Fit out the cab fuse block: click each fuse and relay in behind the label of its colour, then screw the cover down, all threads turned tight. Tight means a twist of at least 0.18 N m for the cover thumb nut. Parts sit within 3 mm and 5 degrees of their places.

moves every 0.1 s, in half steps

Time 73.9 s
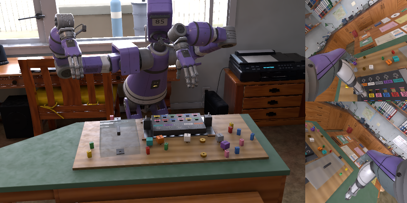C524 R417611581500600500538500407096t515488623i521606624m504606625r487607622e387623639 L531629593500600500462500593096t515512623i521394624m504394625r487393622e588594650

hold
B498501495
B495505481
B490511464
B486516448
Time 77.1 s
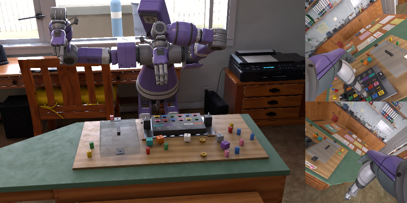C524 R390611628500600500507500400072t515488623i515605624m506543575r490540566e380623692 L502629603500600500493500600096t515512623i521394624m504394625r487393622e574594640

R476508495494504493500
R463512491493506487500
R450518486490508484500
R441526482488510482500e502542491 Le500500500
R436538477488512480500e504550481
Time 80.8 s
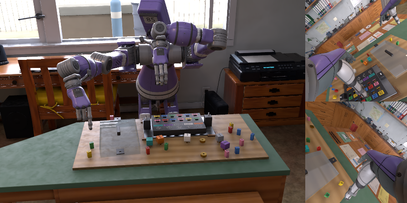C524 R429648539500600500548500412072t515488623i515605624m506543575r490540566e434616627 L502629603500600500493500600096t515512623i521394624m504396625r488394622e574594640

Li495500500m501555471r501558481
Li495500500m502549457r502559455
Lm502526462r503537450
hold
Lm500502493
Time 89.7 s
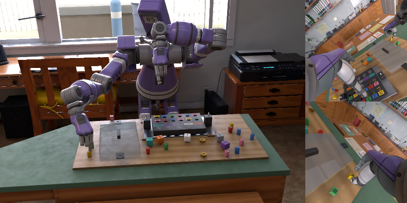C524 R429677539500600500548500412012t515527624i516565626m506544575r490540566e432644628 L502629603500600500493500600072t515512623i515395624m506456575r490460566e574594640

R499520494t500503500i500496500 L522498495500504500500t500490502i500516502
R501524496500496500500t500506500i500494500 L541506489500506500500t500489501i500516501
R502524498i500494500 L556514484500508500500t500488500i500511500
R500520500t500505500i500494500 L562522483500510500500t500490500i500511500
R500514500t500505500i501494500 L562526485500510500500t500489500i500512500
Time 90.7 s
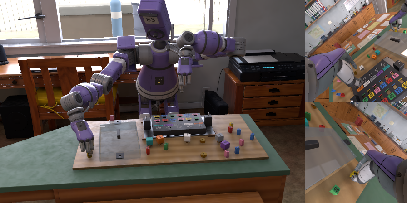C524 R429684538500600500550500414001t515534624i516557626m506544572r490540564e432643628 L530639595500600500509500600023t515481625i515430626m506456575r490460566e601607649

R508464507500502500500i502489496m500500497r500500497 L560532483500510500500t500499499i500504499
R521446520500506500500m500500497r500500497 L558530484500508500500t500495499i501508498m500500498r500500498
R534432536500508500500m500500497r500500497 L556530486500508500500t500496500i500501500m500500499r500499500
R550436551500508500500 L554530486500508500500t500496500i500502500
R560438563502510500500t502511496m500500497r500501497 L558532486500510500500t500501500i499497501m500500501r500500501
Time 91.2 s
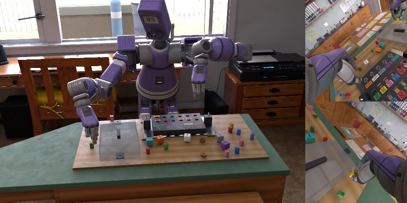C524 R436670545500600499546500411001t515534624i516556625m506544568r490540560e431653631 L546648591500600500517500599013t515474624i516436625m506456573r490459566e612616657

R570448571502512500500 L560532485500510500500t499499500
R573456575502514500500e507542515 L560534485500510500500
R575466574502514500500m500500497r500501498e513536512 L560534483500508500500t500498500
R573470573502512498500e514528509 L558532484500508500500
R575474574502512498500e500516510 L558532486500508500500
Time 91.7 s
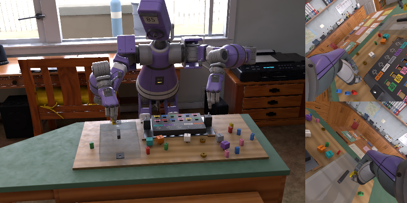C524 R455658565500600499535499406001t515534624i516556625m506544564r490542556e434665635 L562657587500600500526500597013t515473624i515434626m506456574r490460566e619623665

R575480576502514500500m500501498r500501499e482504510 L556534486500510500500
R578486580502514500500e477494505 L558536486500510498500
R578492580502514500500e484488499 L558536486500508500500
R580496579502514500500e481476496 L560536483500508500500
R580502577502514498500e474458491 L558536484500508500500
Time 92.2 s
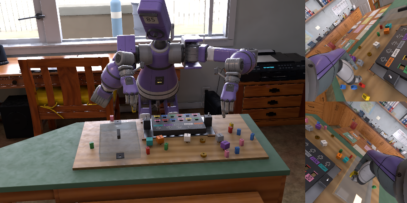C524 R476655587499600499522499402002t515534624i516556625m506545562r490543555e429663636 L578666583500600501534499594013t515473624i515434626m506456574r490460566e623627670

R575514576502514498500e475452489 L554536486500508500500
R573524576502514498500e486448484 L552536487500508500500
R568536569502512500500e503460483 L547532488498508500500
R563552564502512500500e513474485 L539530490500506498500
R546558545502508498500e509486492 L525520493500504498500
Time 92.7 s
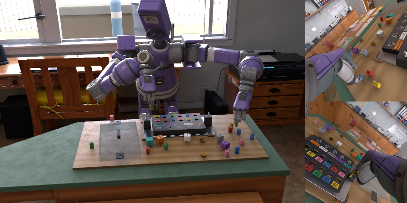C524 R495663606499600499509499400002t515534624i516556625m506545562r490543555e427652633 L592676580500600501541500591013t515473624i515434626m506456574r490460566e624630672

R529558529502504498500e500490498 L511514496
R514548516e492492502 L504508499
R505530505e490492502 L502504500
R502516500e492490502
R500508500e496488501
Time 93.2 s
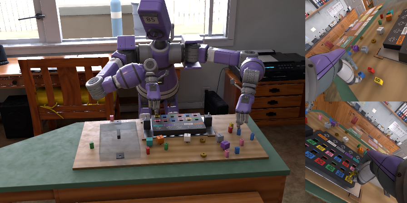C524 R500674611500600500508500400002t515534624i516556625m506545562r490543555e426650633 L594678579500600500542500591013t515473624i515434626m506456574r490460566e624631672

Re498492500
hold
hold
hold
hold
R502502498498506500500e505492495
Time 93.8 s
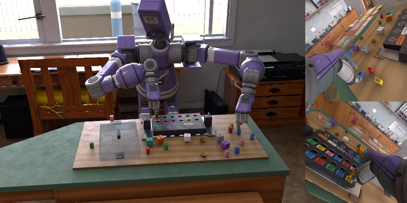C524 R499675611500600500507500400002t515534624i516556625m506545562r490543555e425649633 L593678579500600500542500591013t515473624i515434626m506456574r490460566e624631672

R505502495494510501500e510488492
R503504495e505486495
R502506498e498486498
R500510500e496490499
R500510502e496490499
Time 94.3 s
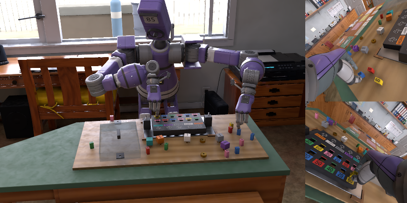C524 R500676610499600497503497400002t515534624i516556625m506545562r490543555e426646631 L593678579500600500542500591013t515473624i515434626m506456574r490460566e624631672

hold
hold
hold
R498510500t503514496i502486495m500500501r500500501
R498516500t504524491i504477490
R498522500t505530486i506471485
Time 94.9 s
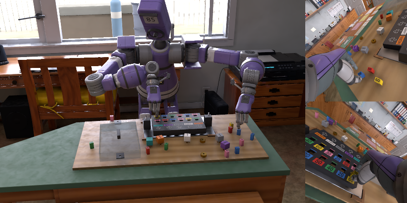C524 R500677610500600497503497400001t515535624i516556625m506545563r490543556e425646632 L593678579500600500542500591013t515473624i515434626m506456574r490460566e624631672

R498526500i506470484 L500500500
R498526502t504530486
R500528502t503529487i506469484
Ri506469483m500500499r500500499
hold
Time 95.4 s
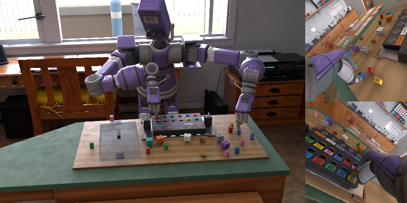C524 R500679610500600496503496400000t515536623i516556625m506545563r490543556e425647632 L593677579500600500542500591013t515473624i515434626m506456574r490460566e624631672

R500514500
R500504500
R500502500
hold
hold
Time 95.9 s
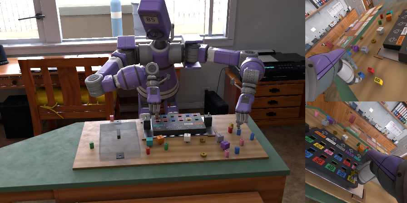C524 R500679610500600497503497400000t515536623i516556625m506545562r490543555e425647632 L594678579500600500542500591013t515473624i515434626m506456574r490460566e624631672

R500500500t502516495i503483494e500488498
R500496500t500499500i500499500e497480497
Ri500501500
R502496500t500499499i499501499
R502482502502500500500t500499499i500501499e503478495
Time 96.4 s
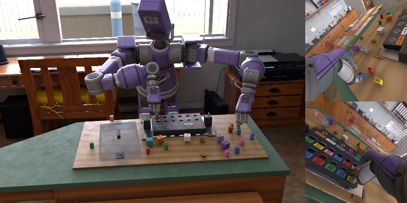C524 R500678610499600498503498400004t515534623i516559626m506545562r490543555e425644631 L593678579500600500542500591013t515473624i515434626m506456574r490460566e624631672

R500468502504500499500t500498500i500502500e501456494
R500466502504500499500t500495501i499505500m500499504r500499504e499454494
R498474500504500499500t500496501m500500505r500499505e495466497
R498486500m500499508r500499505
R500496500m500500504r500499506
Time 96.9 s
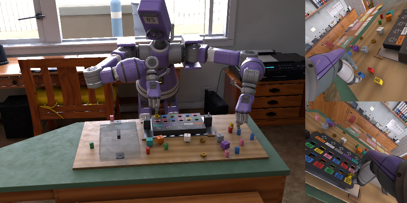C524 R500671610500600500503500400010t515530624i516564626m506544569r490542561e424635630 L593678579500600500542500591013t515473624i515434626m506456574r490460566e624631672

Rm500501503r500499505
Rm500500502r500499504
R500500500m500500502
Rm500500502
Rt500502500i500497500m500499503
Rt500504500i500494500
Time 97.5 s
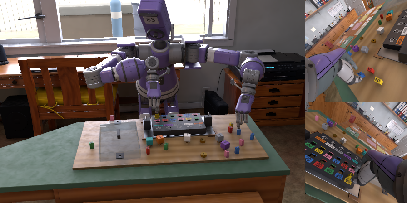C524 R500671610500600500503500400009t515530624i516563626m507544573r490540566e424635630 L593678579500600500542500591013t515473624i515434626m506456574r490460566e624631672

Rt500504500
R500502500498500500500t500504500i501494500
Rt500504500i501494500
R500504500i501494500
R500504500t500504500i501494499
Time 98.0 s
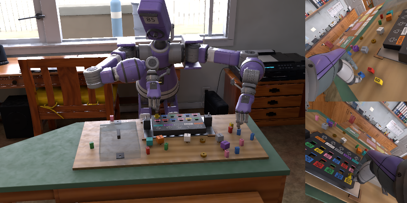C524 R500672610500600500503500400000t515536624i517554626m507543574r490540566e424635630 L593678579500600500542500591013t515473624i515434626m506456574r490460566e624631672

R500506500t499504500i500496499
R500508500t500504500
R500512500t500504500
R500516500t500505500
R500516500t501507498i501493498m500500499
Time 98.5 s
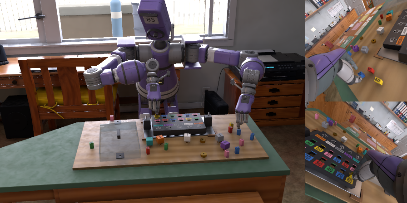C524 R500675610500600499503499400000t515540625i516553626m506543574r490540566e424637630 L593678579500600500542500591013t515473624i515434626m506456574r490460566e624631672

R498516500t501507497i502491497m500500497r500500498
R498520500t501508497i502491497r500500497
R498522502i502490496m500500497
R498520502t501510496i501490496m500500498r500501498
R498518502t501511496i501489496m500500498r500501498
R498510502t501512495i502488495m500500498
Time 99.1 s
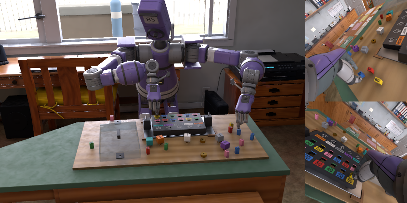C524 R500675610501600498503498400000t515540624i517551625m507543570r490541562e424638631 L593677579500600500542500591013t515473624i515434626m506456574r490460566e624631672

R498500502t502513495i503487494r500500498
R498498502t502514495i503485494m500501498
Rt502515494i502484493
Rt501515494r500501499
Rt502515494i499482492m500500499
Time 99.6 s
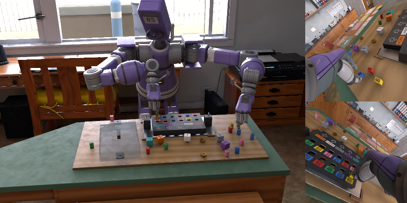C524 R500675610500600499503499400000t513543623i517551625m507544567r490541560e424638631 L594678579500600500542500591013t515473624i515434626m506456574r490460566e624631672

R500500498 L500502500
R498492488500498500500t504508496i502490495m500499501r500499501 L500510500
R496484472500496500500t503494500i500506499m500499505r500498504 L500518498500502502500t500498500i500503500
R492482442500492500500t502485501i498517500m500499507r500498506 L500524498t500496500i500506500
R486486413502490500500t502485502i498517501r500499505e481484508 L500524498t500496500
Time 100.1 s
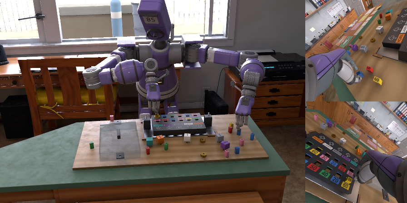C524 R499672604500600500506500400000t514537623i517556624m507543571r490540563e422636631 L593681579499600500542500591010t515471624i515436626m506456574r490460566e623633671

R483492399500488500500r500500503e485488507 L500520500t500496500i501506500
R484498395500486500500e495496503 L500514500t500496500i501506500
R484504395500486500500t500498500e500502500 Lt500496500i501506500
R484506395498488498500e511500494 Lt500496500
R484506397498488498500 Lt500497499i500505498
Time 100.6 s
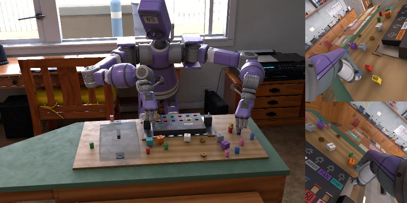C524 R495672576500600501518501402015t515526625i515568626m507543574r490540566e422635631 L593684579500600500542500591002t515467625i516443626m506456574r490460566e623633671

R484508395498486498500 L502498502t500493497i501509496m500500498r500500498
R484512397498486500500 L500484500t501489496i502512495m500500497r500500497
R486516403500488500500 L494466501500498500500m500500497r500500497
R489516419500490498500 L481442506500496500500m500500497r500500497e503472503
R491516439498492498500 L464426512500492500500m500500497r500500497
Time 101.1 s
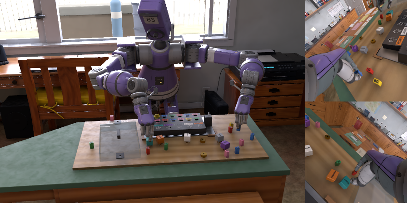C524 R491674551500600502529501404015t515525625i515568626m507543574r490540566e432636627 L593679579500600500541500591001t515467624i516444625m506456571r490460563e624631672

R494514460e527496490 L441428519500488500500m500500497r500500497
R498512480498498500500e514496497 L423446522500486500500
R500508490 L409462525500484500500m500500497r500499497
R501506496 L401478527502482500500
R502500498 L399490527502480502500
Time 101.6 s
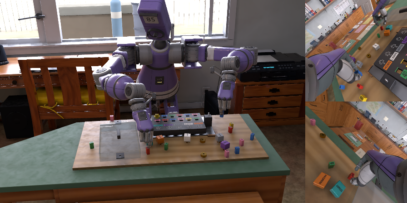C524 R490677544500600501532501405015t515525625i515568626m507543574r490540566e436636626 L571663585500600500528500596001t515467624i516444625m506456566r490459558e622624669

L400498529500480502500m500500497r500499498
L400506529500480500500
L400510529500480500500
L402516529500480502500t502488497m500499498r500499499
L406522528500482502500e444496440
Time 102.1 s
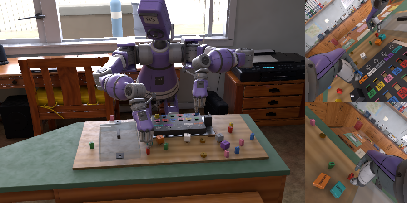C524 R490677543500600500532500405015t515525625i515568626m507543574r490540566e436636626 L543665593500600500510500600002t515466624i516444625m507456563r490458556e612623655

L410526527502482500500e438496439
L413526524500482500500e428500440
L425526522500486500500e439504452
L444526518500490500500e447506464
R500500500 L465520509500494500500
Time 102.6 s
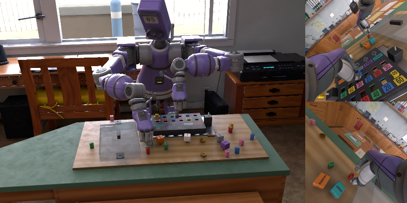C524 R490677543500600500532500405015t515525625i515568626m507543574r490540566e436636626 L524671599500600500496500600002t515466624i516444625m507455562r490457556e596623641

L481516506500496502500
L492508502
hold
L500500500
hold
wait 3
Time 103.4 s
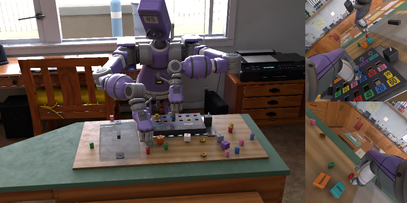C524 R490677543500600500532500405015t515525625i515568626m507543574r490540566e436636626 L520674600499600500494500600002t515466624i516444625m507455562r490457556e594625640

L498502498502496498500
L497504497503492497500
L497508497503494497500
L500512498
L500512500
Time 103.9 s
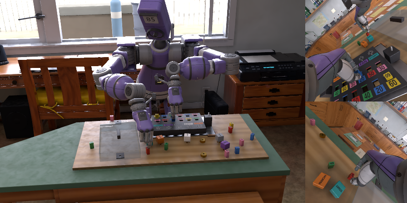C524 R490677543500600500532500405015t515525625i515568626m507543574r490540566e436636626 L519676600501600502490498599002t515466624i516444625m507455562r490457556e591625639

L500510500
hold
hold
hold
L502512502t502481493i503518493m500500501r500500501
L502518502t504471487i506527487
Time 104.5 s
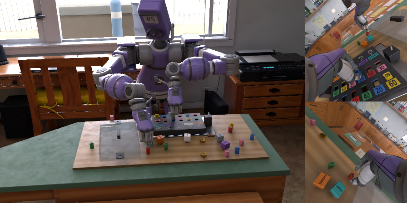C524 R490677543500600500532500405015t515525625i515568626m507543574r490540566e436636626 L519677600501600502490498599001t515466624i516444625m507455563r490457556e591626639

L502524502t504469486i506529485
L502526502t504470486i506530484
L503530503502500500500r500500499
L505532503i506531484
hold
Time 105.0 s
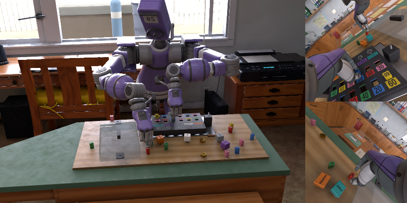C524 R490677544500600500532500405015t515525625i515568626m507543574r490540566e436636626 L519679600500600501490499599000t515464623i516444625m507455563r490457556e592628639

hold
L502514502
L500504502
L500502500
hold
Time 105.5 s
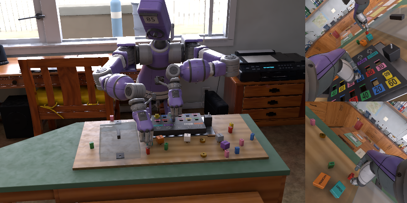C524 R490677543500600500532500405015t515525625i515568626m507543574r490540566e436636626 L519679600500600502490498599000t515465624i516444625m507455563r490457556e591628639

hold
R499510496 L500502502t502484494i503517493
R499520494500502500500t500504500i500497500 L500500502t500501500i500501500
R499526496t500506500i500494500 Li500499500
R500524498t500506500 L500498500i499501500
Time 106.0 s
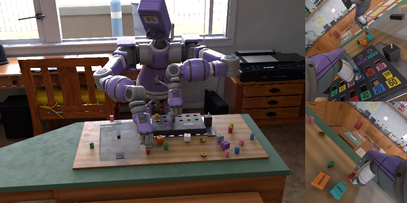C524 R490681543500600500531500405011t515528625i515565626m507543574r490540566e437637626 L519679600501600502490498599003t516466624i517442626m507455563r490457556e591628639

R500520500t500505500i501494500 L506484501500502500500t500500499i500500499
R500514500t500505500i501494500 L514466499500508500500t500501500i500500499e521476512
Rt500505500i501494500 L532454497500520500500t500507500i499492499m500500502r500501502
Rt500504499i500496499 L550452496500530500500i499491500m500503504r500502506
Rt501508497i501492497m500500498r500500498 L564460493500534502500t500505501i499493500m500501504r500502508
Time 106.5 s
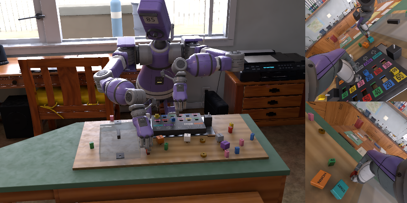C524 R490684543500600500531500405004t515533625i516560627m507543574r490540566e437639626 L526670599501600502504498600011t515471624i516436625m507456565r490458558e600623644

R500500500t501512495i502488495m500500497r500500497 L564474495500536502500m500502505r500502506
R500484502t501512496m500500497 L566480494500538500500m500500507r500501504
R506464509500496500500t501513496i502488496m500500497r500500497 L564486495500538500500r500500503
R516444527500486500500m500500497r500500497 L564490495500538500500e547504556
R526434546500476500500m500500497 L564494495498538500500e540504553
